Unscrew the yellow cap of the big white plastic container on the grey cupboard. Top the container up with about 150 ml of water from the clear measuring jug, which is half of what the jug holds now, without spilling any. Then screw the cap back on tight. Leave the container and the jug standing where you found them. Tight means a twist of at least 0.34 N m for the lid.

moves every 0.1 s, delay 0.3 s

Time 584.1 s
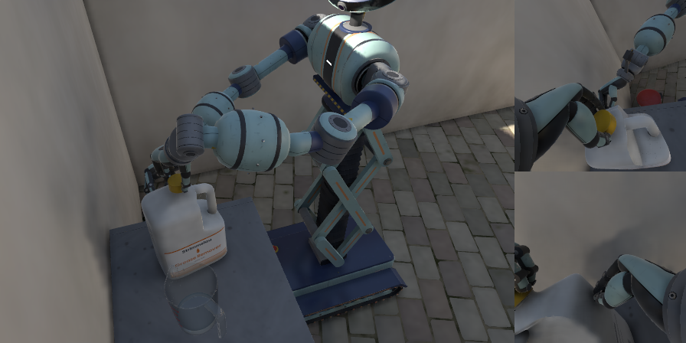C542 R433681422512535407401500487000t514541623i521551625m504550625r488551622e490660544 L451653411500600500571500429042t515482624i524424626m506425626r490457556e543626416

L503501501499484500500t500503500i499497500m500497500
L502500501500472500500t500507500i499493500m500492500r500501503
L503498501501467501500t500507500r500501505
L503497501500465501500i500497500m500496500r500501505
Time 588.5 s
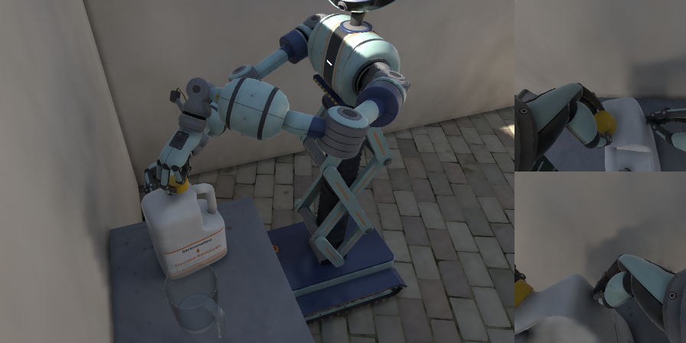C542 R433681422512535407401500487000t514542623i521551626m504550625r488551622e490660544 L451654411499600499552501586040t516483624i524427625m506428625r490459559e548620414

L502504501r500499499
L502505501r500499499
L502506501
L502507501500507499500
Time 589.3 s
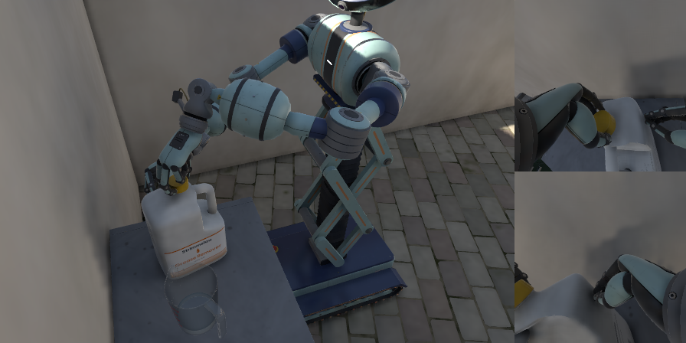C542 R433681422512535407401500487000t514542623i521551626m504550625r488551622e491660544 L451654411499600499561501579039t515482624i524427625m505429625r490457556e550621412

L502509500501523499500
L502509500500522499500
Ri500498499 L502509500500522499500
L502509500500522499500
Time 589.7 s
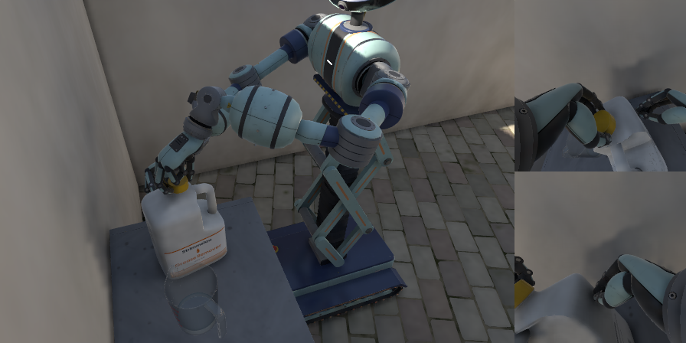C542 R433681422512535407401500487000t514542623i521551626m504550625r488551622e491660544 L451654411499600500584501554039t515482624i524427625m505428625r490457556e555623409

L502509500500522499500t499470492i498518496m501516495
L502509500500522499500
L502509501500523499500t495470491m501515495
L502509501500523499500
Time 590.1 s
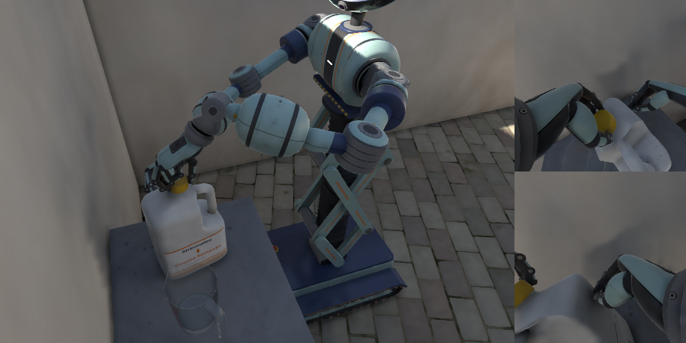C542 R433681422512535407401500487000t514542623i521551625m504550625r488551622e491660544 L451654411499600500597501525039t520482624i524427625m505429625r490457556e558626407

L502509501500523499500t491469491
L502509502500519499500
L502509502500513499500t487470491i499519495
Ri500497499 L503509502500510499500
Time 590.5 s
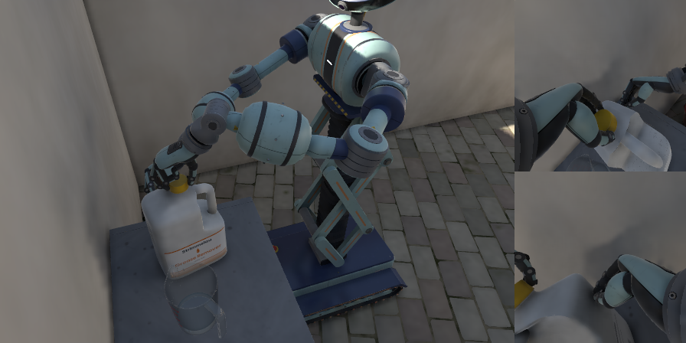C542 R433681422512535407401500487000t514542623i521551625m504550625r488551622e491660544 L450654411499600500600501493038t523481624i523426625m505430625r490457556e557628407

L502500501500497500500t486470491
hold
Ri499497499 Lt486469491i499518496
hold
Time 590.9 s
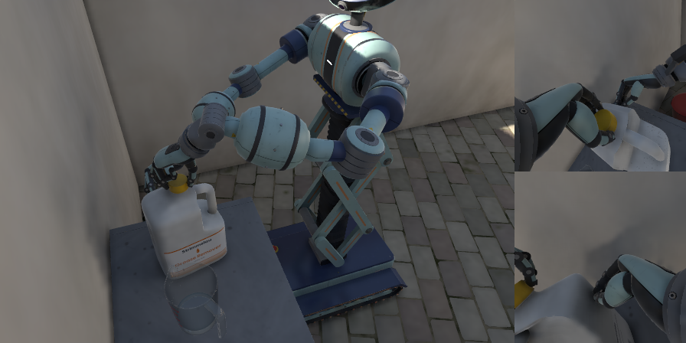C542 R433681422512535407401500487000t514542623i522551625m504550625r488551622e491660544 L450654411499600500599501486038t521482624i523427625m505430625r490457556e556629408

hold
Lt493483496i499510498m501508497
Lt499498500i500501500m500501500
Lt500501500i500499500m500499500
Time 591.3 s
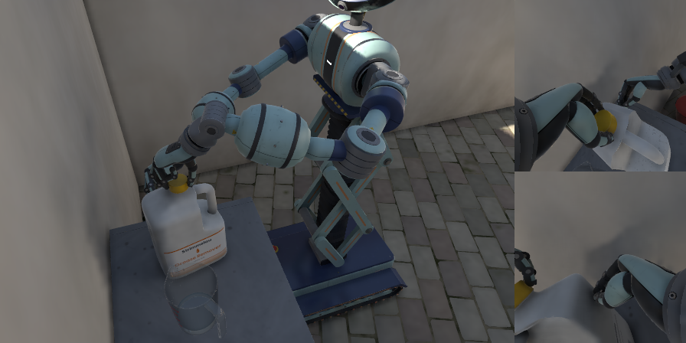C542 R433681422512535407401500487000t514542623i521551625m504550625r488551622e490660544 L450654411499600500599501489039t520482624i524427625m505430625r490457556e557629407

L502501500i500499500
Li500499500m500499500
Lt499500500i500499500m500499500
Lt499504500i500496500m500495500
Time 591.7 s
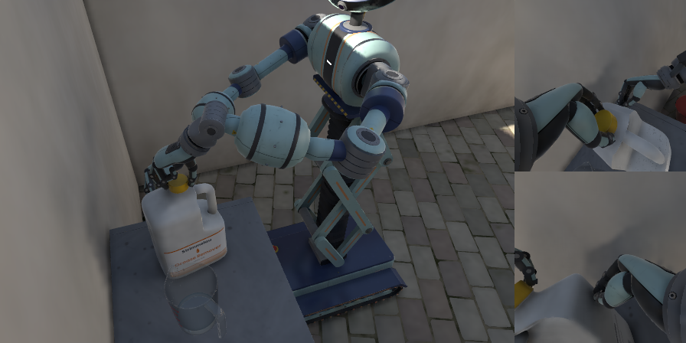C542 R433681422512535407401500487000t514542623i521551625m504550625r488551622e490660544 L450654411499600500599501488043t521484624i523425625m505429625r490457556e557629407

Lt496507500i500492500m501488500r500502504
Lt495509500i500490500m501486500r500503506
Li500491500m501489500r500503507
Li500495500r500501506
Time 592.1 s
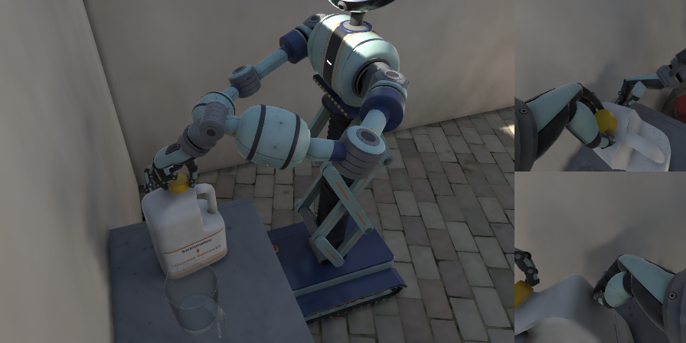C542 R433681422512535407401500487000t514542623i521551625m504550625r488551622e490660544 L450654411499600500599501487050t520488624i524421626m505423625r490458556e557629407

Lt499501500
Lt499500500r500499503
hold
hold
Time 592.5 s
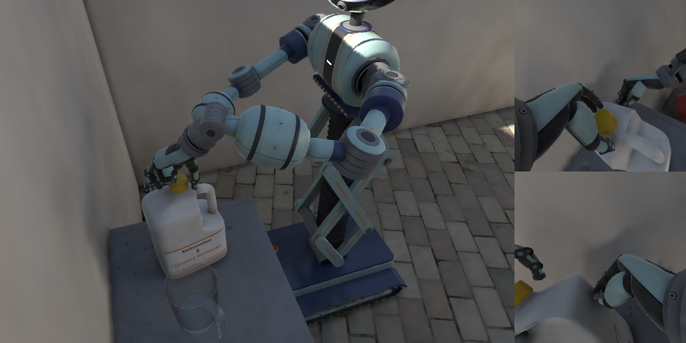C542 R433681422512535407401500487000t514542623i521551625m504550625r488551622e490660544 L450654411499600500599501487066t516494624i524413626m506413625r490460564e557629407

hold
hold
L502498501
hold
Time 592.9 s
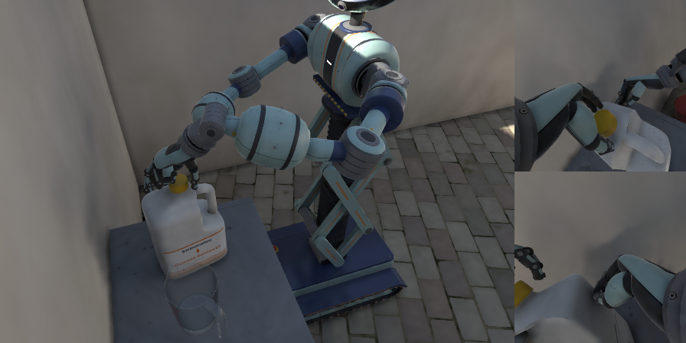C542 R433681422512535407401500487000t514542623i521551625m504550625r488551622e490660544 L450654411499600500599501487066t515494624i524413626m506413625r490460566e557629407

hold
hold
R502501516500500500500e495498507 L503485501
R496501529500501500500i500498499e484497521 L504470502
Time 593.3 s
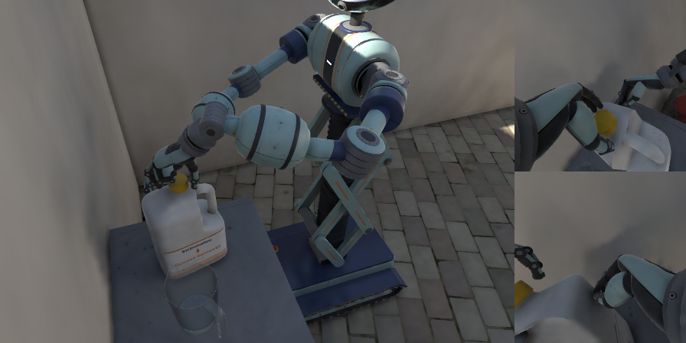C542 R433681422512535407401500487000t514542623i521551625m504550625r488551622e490660544 L450654411499600500599501487066t515494624i524413626m506413625r490460566e557629407

R494503541t501502499e479501534 L508459506499500503500
R496502546500500500500 L514457512497501506500
R500502546 L524461514495500509500
R505500542 L531469515494500512500
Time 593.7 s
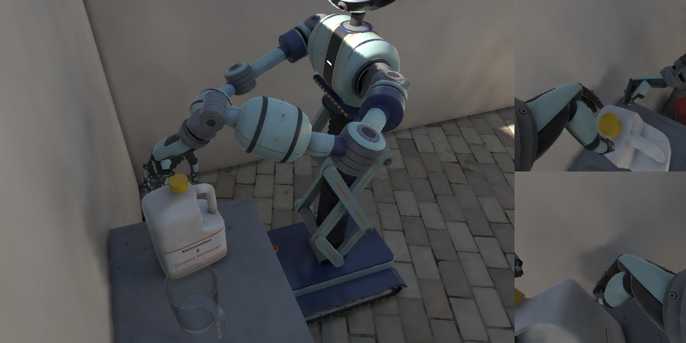C542 R429681431510535407401500489000t514542623i521551625m504550625r488551622e484662556 L451644411497600500599503487066t515494624i524413626m506413625r490460566e557625408

R507500537 L531476514494500512500
R507500532 L527479513495500510500e520501494
R505501527t501503500 L522483512496500508500e512498497
R503501522499500500500i500497500 L517487510497501507500
